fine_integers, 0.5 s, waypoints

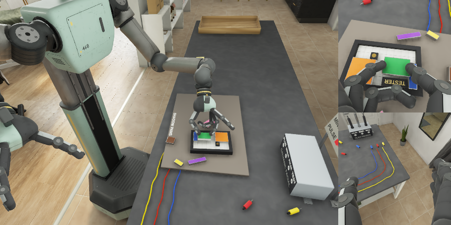R 475 -536 1265, 81 -20 -56, -15 -98 13, 126, tips 0 -75 145, 23 74 147, 0 74 147, -23 74 147. L 651 -44 990, 32 -69 -64, -91 -41 -2, 32, tips 0 28 142, 23 -104 128, 0 -22 147, -23 22 98. Base. Camera 839 -632 1634, -39 65 -66, 89 46 -7
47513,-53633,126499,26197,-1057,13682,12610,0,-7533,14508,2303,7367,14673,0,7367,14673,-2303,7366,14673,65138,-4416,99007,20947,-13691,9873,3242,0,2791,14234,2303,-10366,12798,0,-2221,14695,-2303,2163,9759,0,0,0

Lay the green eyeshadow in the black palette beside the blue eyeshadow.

47516,-53647,126497,26178,-1045,13685,12610,0,-7528,14510,2303,7361,14675,0,7361,14675,-2303,7361,14675,65167,-4401,97899,20976,-13637,10050,1748,0,2169,14049,2303,-10389,12777,0,-1045,14306,-2303,2158,9773,1,-11,-2
